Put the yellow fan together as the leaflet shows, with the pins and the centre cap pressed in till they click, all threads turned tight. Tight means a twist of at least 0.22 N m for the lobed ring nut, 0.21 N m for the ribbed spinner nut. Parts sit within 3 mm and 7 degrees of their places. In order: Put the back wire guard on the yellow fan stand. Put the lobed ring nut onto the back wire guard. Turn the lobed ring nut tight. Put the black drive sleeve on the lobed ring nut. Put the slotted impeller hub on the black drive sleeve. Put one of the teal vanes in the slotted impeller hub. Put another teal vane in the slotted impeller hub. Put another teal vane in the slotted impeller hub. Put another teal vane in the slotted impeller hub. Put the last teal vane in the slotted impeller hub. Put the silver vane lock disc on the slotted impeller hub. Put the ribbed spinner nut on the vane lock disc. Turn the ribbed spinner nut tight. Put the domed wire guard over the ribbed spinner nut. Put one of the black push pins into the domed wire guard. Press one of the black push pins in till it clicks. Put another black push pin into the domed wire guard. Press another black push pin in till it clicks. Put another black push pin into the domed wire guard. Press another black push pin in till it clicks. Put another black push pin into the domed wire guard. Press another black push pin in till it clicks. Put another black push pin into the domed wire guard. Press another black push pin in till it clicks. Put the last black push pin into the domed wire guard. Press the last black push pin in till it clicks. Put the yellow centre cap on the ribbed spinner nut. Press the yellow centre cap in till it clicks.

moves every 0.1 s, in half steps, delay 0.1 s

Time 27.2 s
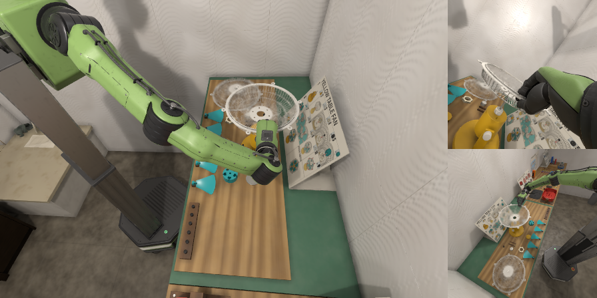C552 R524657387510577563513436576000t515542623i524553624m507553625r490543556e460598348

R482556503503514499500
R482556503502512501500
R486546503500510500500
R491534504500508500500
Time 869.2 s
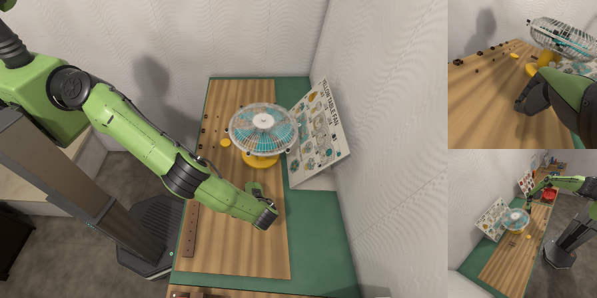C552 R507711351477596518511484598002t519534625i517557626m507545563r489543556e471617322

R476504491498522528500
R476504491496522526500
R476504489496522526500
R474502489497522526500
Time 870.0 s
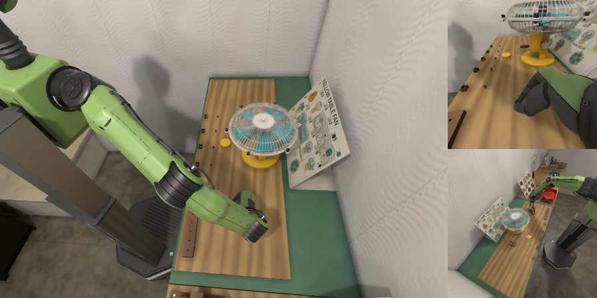C552 R496713347450583525544499590002t519534625i517557626m507545563r489543556e467620318

R486514494500516508500
R491518497501514502500
R495520497501512498500
R496516499501510498500
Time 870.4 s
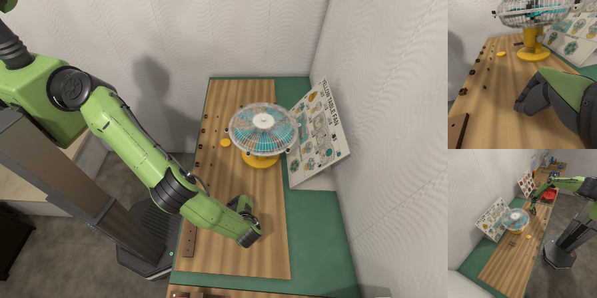C552 R493716346448579532555503583002t519534625i517557626m507545563r489543556e464623316

R496512501501506498500
R498508501
hold
hold
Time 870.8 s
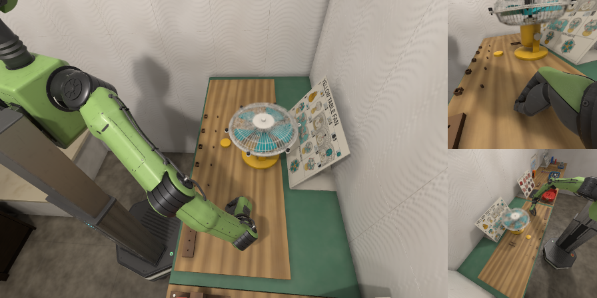C552 R493719346450579535558501581002t519534625i517557625m507545563r489543556e461625315

R500498500t500508498i500492498
R500496500t500503499i500497499
Rt500499500i500501500
Rt500498500i501502500
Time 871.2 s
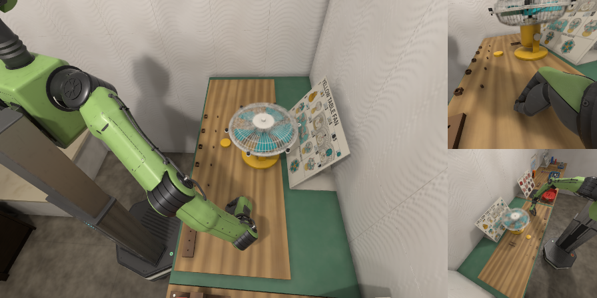C552 R493718346450579535558501581002t519534625i516557626m507545563r489543556e461625315

R498498501501500502500t500497500i500503500
R500496500499500502500t500496500i500504500
R502488501495496504500t498495500i499506500m500499505r500498504
R505482503494492506500t497497500m500499504r501497506
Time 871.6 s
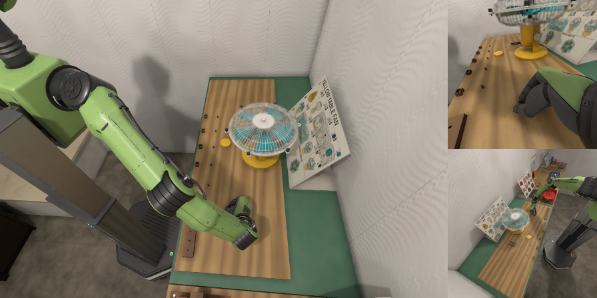C552 R493718346450579534558502581007t519531625i517560626m507545563r489543556e462625315

R511480501506490498500i499503500m500499508r501498507
R513484496519492488500t498500499m500500504r500499506
R510488493526494482500m500501504r500500504
R506488494527494479500m500500502r500500503
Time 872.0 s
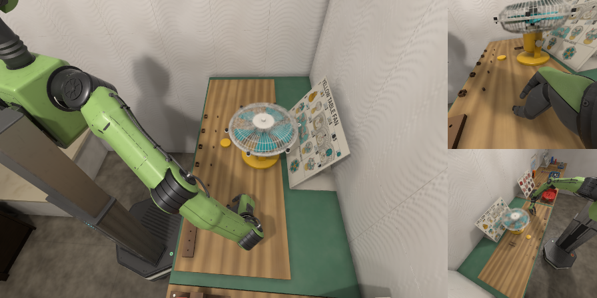C552 R495714346450579536553495585012t516528625i516565626m507544570r490540564e463625316

R501490496527494479500t499500500m500500502
R497490497525496480500m499500502
R493492498527496479500m499500502
R489494499527496479500
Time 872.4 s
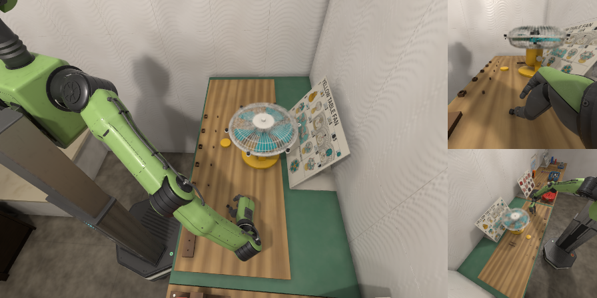C552 R496712345461577550547470583012t515528624i516565626m506544572r490541566e459633318

R485498498527498479500
R484496501525498480500m500500501
R488492502519498482500
R496490499516500483500
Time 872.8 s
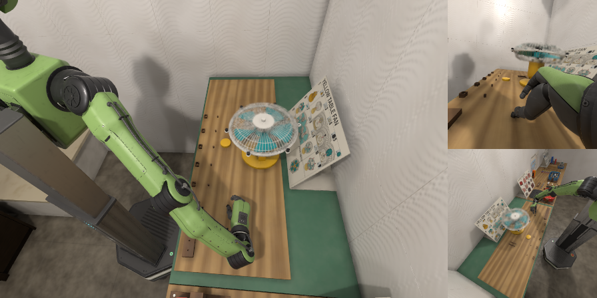C552 R494711345470572562540450577012t515528624i516565626m506544574r490541566e456643322

R498488499514500483500
R496488501512500484500
hold
R498498501
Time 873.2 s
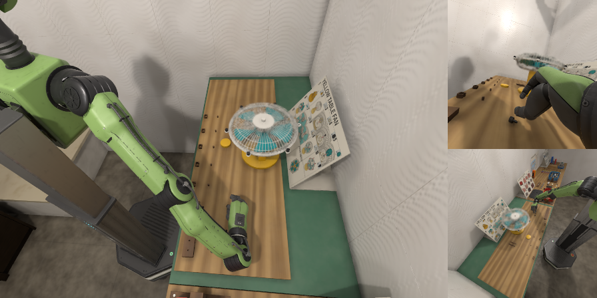C552 R493708346480568570532437571012t515528624i516565626m506544574r490541566e456647327

hold
hold
R515492502498498494500
R532486503495498489500
R552480507490498482500
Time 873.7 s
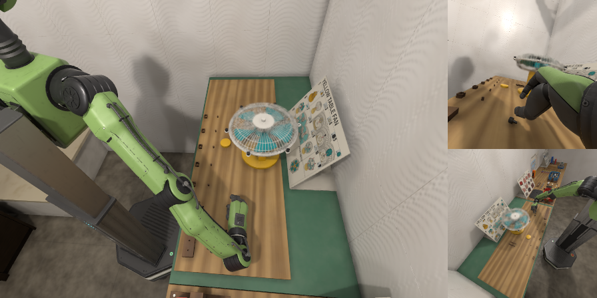C552 R493708346480568570532437571012t515528624i516565626m506544574r490541566e456647327

R568474511489496476500
R577468514486496473500
R581464513485498471500
R582460515484498469500
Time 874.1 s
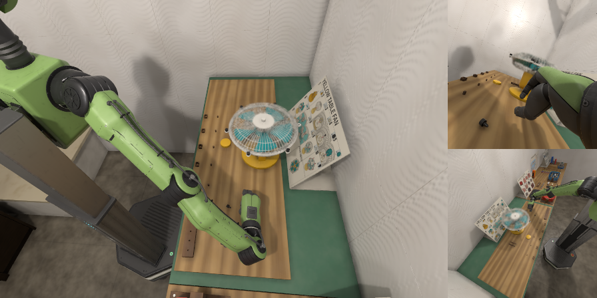C552 R508703348490577563519439577012t515528624i516565626m506544574r490541566e463641328

R581458517484498469500
R579456518484496469500
R579452520484496469500
R577450520484498469500
